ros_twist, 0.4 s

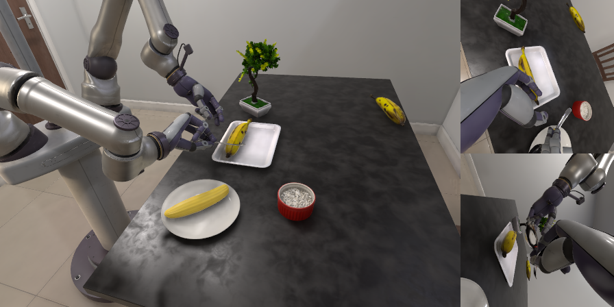R 620 144 124, 43 70 -57, -55 71 45, 0, tips 18 45 136, 23 56 138, 6 53 137, -11 28 71. L 568 225 145, 80 -38 -46, 1 -77 64, 38, tips 17 -25 137, 25 -79 138, 5 -80 138, -11 -31 88. Camera 1052 -283 523, -52 61 -59, 79 61 -6

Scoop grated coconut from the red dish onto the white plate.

right_twist: {linear: {x: -0.050, y: -0.022, z: 0.029}, angular: {x: 0.47, y: 0.00, z: 0.44}}
right_gripper: {position: 0.000}
right_thumb: {thumb_x: 0.000, thumb_y: 0.000, thumb_z: 0.000}
right_index: {index_x: 0.000, index_y: 0.000, index_z: 0.000}
right_middle: {middle_x: 0.000, middle_y: 0.000, middle_z: 0.000}
right_ring: {ring_x: 0.000, ring_y: 0.000, ring_z: 0.000}
left_twist: {linear: {x: 0.039, y: -0.008, z: 0.000}, angular: {x: -0.46, y: -0.18, z: -0.27}}
left_gripper: {position: 0.028}
left_thumb: {thumb_x: 0.000, thumb_y: -0.003, thumb_z: -0.001}
left_index: {index_x: 0.000, index_y: 0.007, index_z: -0.001}
left_middle: {middle_x: 0.000, middle_y: 0.004, middle_z: -0.001}
left_ring: {ring_x: 0.000, ring_y: 0.000, ring_z: 0.000}
